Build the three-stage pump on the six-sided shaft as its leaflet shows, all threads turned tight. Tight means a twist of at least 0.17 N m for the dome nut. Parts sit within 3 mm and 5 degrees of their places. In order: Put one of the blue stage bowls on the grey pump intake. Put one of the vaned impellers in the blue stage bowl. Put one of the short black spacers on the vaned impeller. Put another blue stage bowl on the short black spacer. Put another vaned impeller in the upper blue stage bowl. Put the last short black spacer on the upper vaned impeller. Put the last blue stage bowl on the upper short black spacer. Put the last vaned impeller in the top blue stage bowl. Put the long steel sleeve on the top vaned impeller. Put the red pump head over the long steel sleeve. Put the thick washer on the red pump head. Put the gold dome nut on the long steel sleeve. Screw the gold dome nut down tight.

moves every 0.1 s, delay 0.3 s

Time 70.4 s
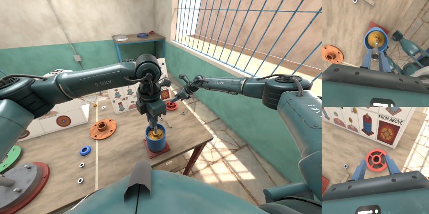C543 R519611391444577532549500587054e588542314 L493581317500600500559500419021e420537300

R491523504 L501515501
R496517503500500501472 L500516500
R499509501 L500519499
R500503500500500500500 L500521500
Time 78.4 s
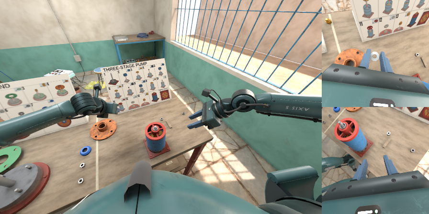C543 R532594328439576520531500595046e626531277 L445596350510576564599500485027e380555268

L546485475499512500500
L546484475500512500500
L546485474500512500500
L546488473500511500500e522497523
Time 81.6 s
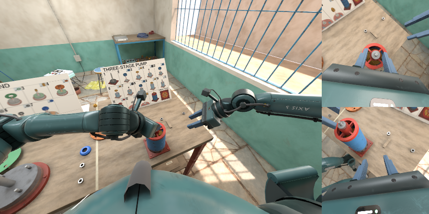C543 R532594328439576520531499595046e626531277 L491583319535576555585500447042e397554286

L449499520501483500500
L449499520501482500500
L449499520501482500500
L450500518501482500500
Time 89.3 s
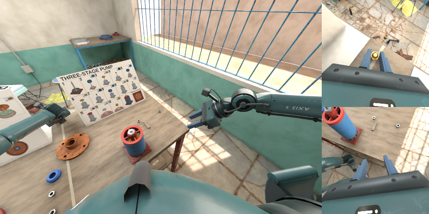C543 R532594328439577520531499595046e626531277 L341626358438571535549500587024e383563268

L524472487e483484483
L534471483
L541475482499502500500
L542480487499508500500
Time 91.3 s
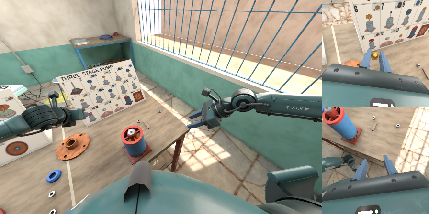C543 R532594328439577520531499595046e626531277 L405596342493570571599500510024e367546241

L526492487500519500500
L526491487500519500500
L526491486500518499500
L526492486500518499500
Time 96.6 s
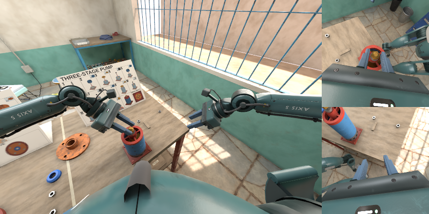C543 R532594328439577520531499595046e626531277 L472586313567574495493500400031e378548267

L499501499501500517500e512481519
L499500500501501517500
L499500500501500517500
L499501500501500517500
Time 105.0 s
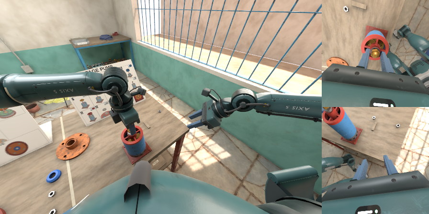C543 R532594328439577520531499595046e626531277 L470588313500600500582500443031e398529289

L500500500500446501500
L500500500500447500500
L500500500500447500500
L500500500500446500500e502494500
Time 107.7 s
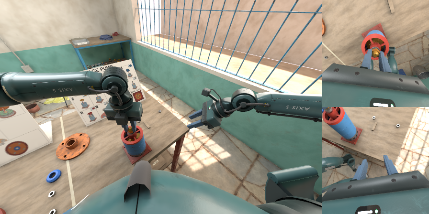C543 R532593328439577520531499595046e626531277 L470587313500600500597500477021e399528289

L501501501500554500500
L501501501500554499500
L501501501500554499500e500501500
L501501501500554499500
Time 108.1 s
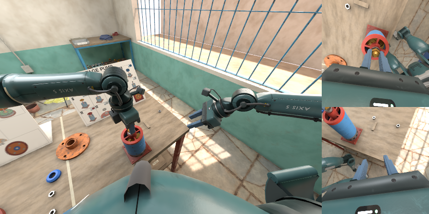C543 R532593328439577520531499595046e626531277 L470587313499600500541500409021e399530290

L501501500500554499500
L501501500500554500500
L501501500500554500500
L501501500500553499500
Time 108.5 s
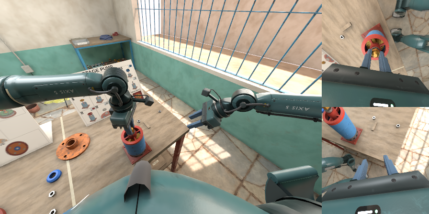C543 R532594328439577520531499595046e626531277 L470588313500600500473500404021e398531290

L501501500499553499500e500501500
L501501500499554500500
L501501500500554500500
L500501500500554499500
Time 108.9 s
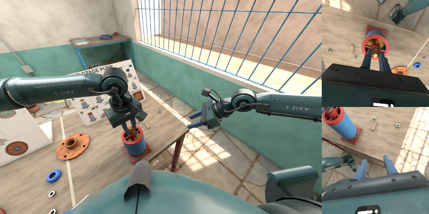C543 R532594328439577520531499595046e626531277 L470588313500600500412500453021e398532290

L500501500500554500500
L500501500500554500500e500499500
L500501500500553500500
L500501500500550500500
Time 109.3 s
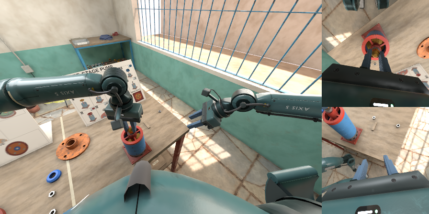C543 R532594328439577520531499595046e626531277 L470588313500600500409500541021e398533290

L500501500500531500500
L500500500500511500500
hold
hold
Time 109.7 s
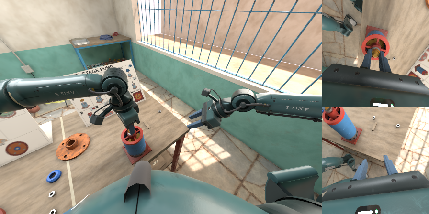C543 R532594328439577520531499595046e626531277 L470588313500600500444500583021e398533290

L500500500500500500510
hold
hold
hold
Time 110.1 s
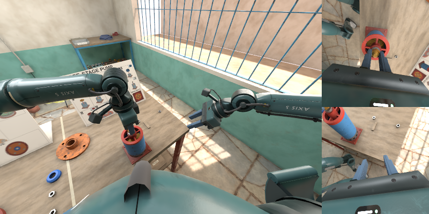C543 R532594328439577520531499595046e626531277 L470588313500600500446500584025e398533290

L500500500500496500500
L500500500500478500500
L500500500500458500500
L500500500500448500500
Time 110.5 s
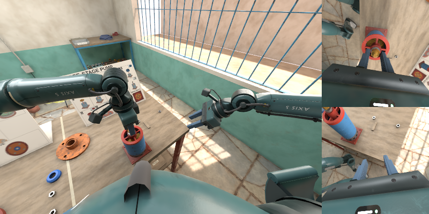C543 R532594328439577520531499595046e626531277 L470588313500600500444500583031e398533290

L500500500500446500500e500498500
L500501500500446500500
L500500500500447500500
L500500500500447500500e501495500
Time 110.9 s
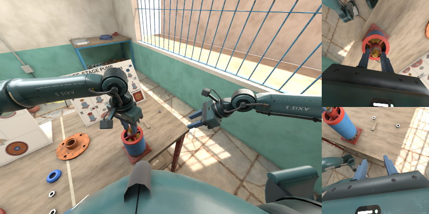C543 R532594328439577520531499595046e626531277 L470588313500600500404500527031e398533290

L500500500500446500500
L500500500500446500500
L500500500500446500500
L500500500500446500500
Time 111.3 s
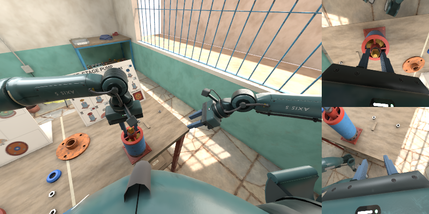C543 R532594328439577520531499595046e626531277 L470588313500600500414500449031e398531290

L500500500500447500500
L500500500500447500500
L500500500500446500500e501496500
L500500500500446500500
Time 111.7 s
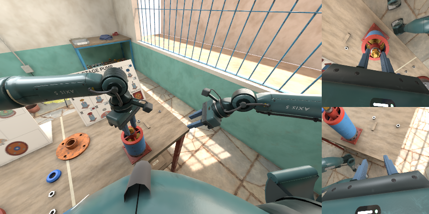C543 R532594328439577520531499595046e626531277 L470588313500600500477500403031e398531289

L500500500500446500500
L500500500500446500500
L500500500500447501500
L500500500500447501500
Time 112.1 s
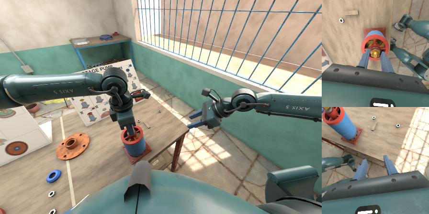C543 R532593328439577520531499595046e626531277 L470588313500600500555500416031e398530289

L500500500500446500500e501496500
L500500500500446500500
L500500500500447500500
L500500500500447500500
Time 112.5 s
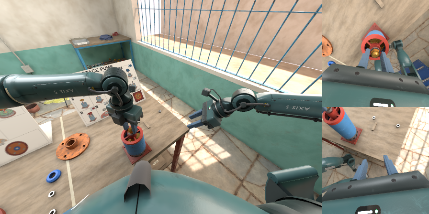C543 R532593328439577520531499595046e626531277 L470588313500600500598500481031e398529289

L500500500500446500500e502494500
L500500500500446500500
L500499500500450500500
L500500500500469500500
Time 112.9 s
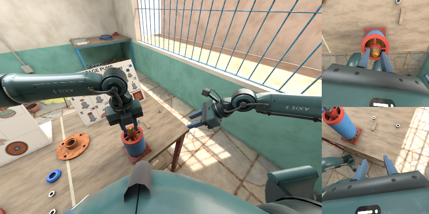C543 R532594328439577520531499595046e626531277 L470588313500600500582500558031e399528289

L500500500500489501500
hold
L500500500500500500481
hold
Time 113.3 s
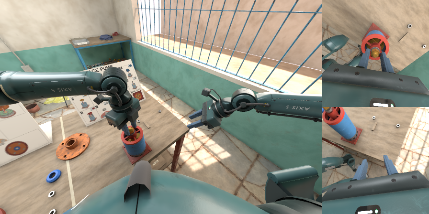C543 R532593328439577520531499595046e626531277 L470588313500600500546500589031e399527289

hold
hold
L500500501500504500500
L500500501500523500500
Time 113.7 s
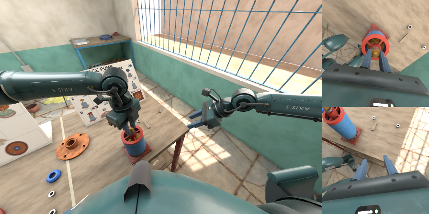C543 R532593328439577520531499595046e626531277 L470588313500600500545500589021e399527289

L500500500500543500500
L500500500500552500500
L500500501500553500500
L500500501500553500500
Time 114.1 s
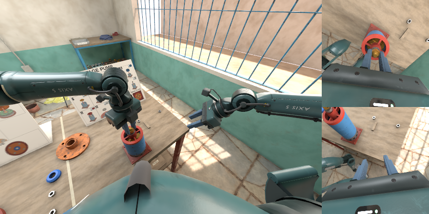C543 R532593328439577520531499595046e626531277 L470588313500600500572500569021e399527289

L500500501500554500500e500500500
L500500501500554500500
L500500501500554500500
L500500501500554500500
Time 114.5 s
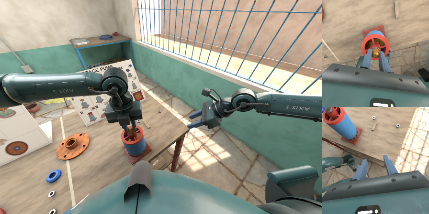C543 R532593328439577520531499595046e626531277 L470588313500600500600500496021e399529289

L500500501500553500500
L500500500500553500500
L500500500500554500500e500499500
L500500500499554500500
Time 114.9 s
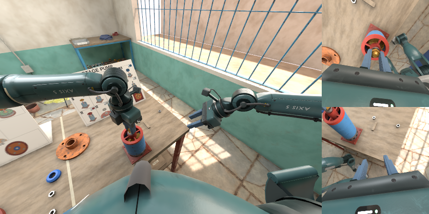C543 R532593328439577520531499595046e626531277 L470588313500600500567500426021e398530289

L500500501499554500500
L500500500500554500500
L500500500500554500500
L500500500500554500500
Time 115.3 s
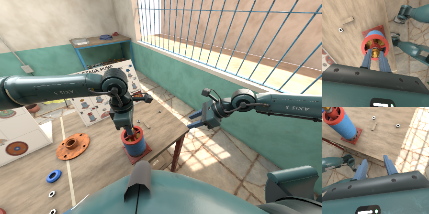C543 R532594328439576520531499595046e626531277 L470588313500600500492500400021e398531290

L500500500500553500500
L500500500500553500500e500500500
L500500500500554500500
L500500500499554500500
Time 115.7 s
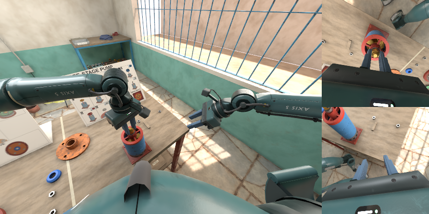C543 R532594328439577520531499595046e626531277 L470588313500600500423500436021e398532289

L500500500499554500500
L500500500500554500500
L500500500500554500500e500500500
L500500500500554500500
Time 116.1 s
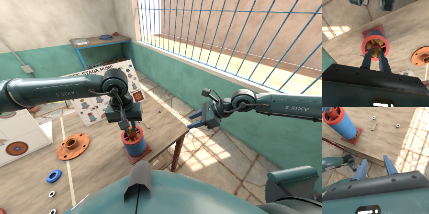C543 R532594328439577520531499595046e626531277 L470589313500600500401500512021e398533290

L500500500500550500500
L500500500500531500500
L500500500500511500500
hold
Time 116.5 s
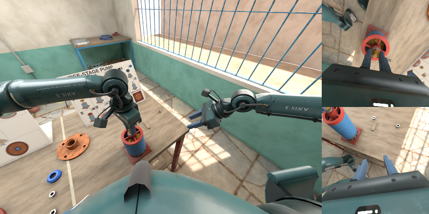C543 R532594328439577520531499595046e626531277 L470589313500600500443499582021e398534290

hold
L500500500500500500510
hold
hold
hold
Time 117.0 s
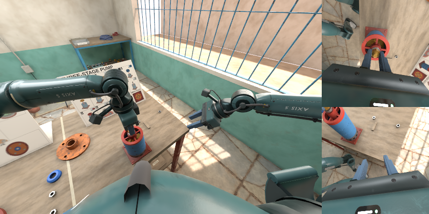C543 R532594328439577520531499595046e626531277 L470589313500600500446499584021e398534290

L500500500500496500500
L500500500500478500500
L500500500500458500500e501495500
L500500500500448500500
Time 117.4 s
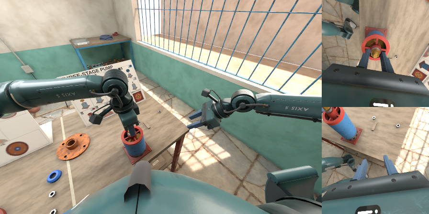C543 R532594328439577520531499595046e626531277 L470589313500600500445499583031e398534290

L500500500500446500500
L500500500500446500500
L500500500500446500500
L500500500500447500500
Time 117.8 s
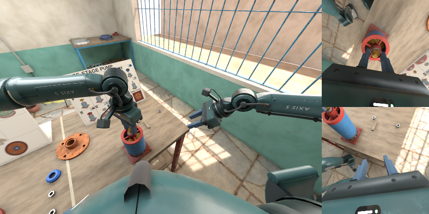C543 R532593328439577520531499595046e626531277 L470588313500600500407499537031e398532290

L500500500500447500500
L500500500500446500500
L500500500500446500500e501495500
L500500500500447500500
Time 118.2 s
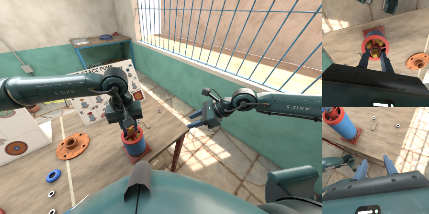C543 R532593328439577520531499595046e626531277 L470588313500600500409500459031e398532290

L500500500500447500500
L500500500500446500500
L500500500500446500500
L500500500500446500500
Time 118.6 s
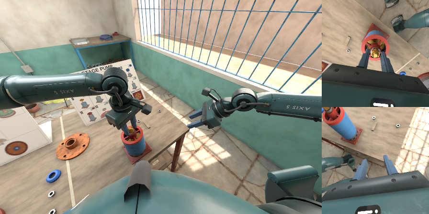C543 R532593328439577520531499595046e626531277 L470588313500600500467500406031e398530289

L500500500500447500500
L500500500500447501500
L500500500500446501500e500494500
L501500500500446500500
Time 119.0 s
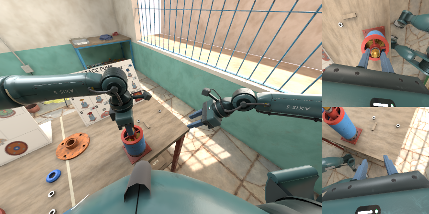C543 R532593328439577520531499595046e626531277 L470588313500600500554500416031e398530289

L500500500500447500500
L500500500500447500500
L500500500500446501500
L500500500500446501500
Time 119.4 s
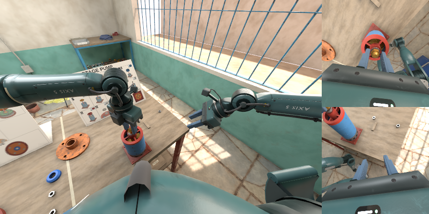C543 R532594328439577520531499595046e626531277 L470588313500600500596500471031e398529289

L500500500500446500500e499495499
L500500500500446500500
L500500500500450500500
L500500500500469500500
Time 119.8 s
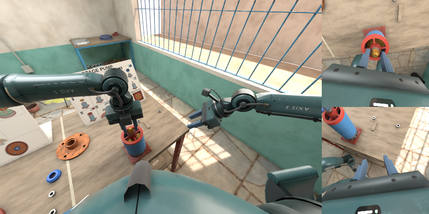C543 R532594328439577520531499595046e626531277 L470588313500600500587500549031e399528289

L500500500500489500500
hold
L500500500500500500481
hold
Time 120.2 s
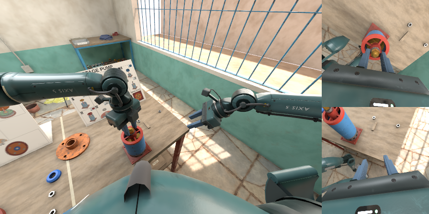C543 R532594328439577520531499595046e626531277 L470588313500600500546500589031e398528289

hold
hold
L500500501500504500500
L500500501500523500500
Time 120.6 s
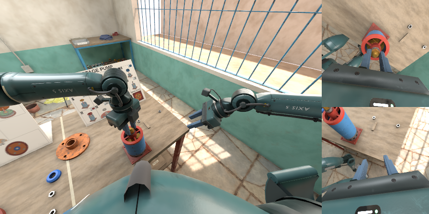C543 R532594328439577520531499595046e626531277 L470588313500600500546500589022e399528289

L500500501500543500500
L500500501500552500500
L500500501500553500500
L500500501500554500500e500499500
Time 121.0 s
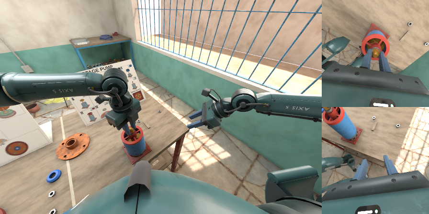C543 R532594328439577520531499595046e626531277 L470588313500600500565500576021e399528289

L500500501500554500500
L500500501500554500500
L500500501500554499500
L500500501500554499500
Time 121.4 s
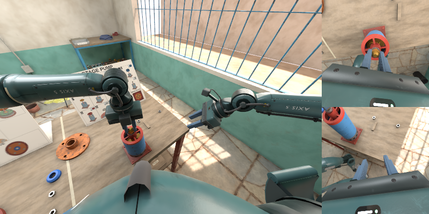C543 R532593328439577520531499595046e626531277 L470588313500600500600500506021e399529290

L500500501500554499500
L501500501500554499500e500500500
L501500501500554499500
L501500501500554499500
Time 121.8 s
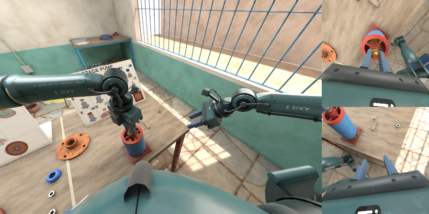C543 R532593328439577520531499595046e626531277 L470588313500600500574500432021e398530290

L500500500500554499500
L500500500500554500500
L501500500500553500500
L501500500500553500500e500498500
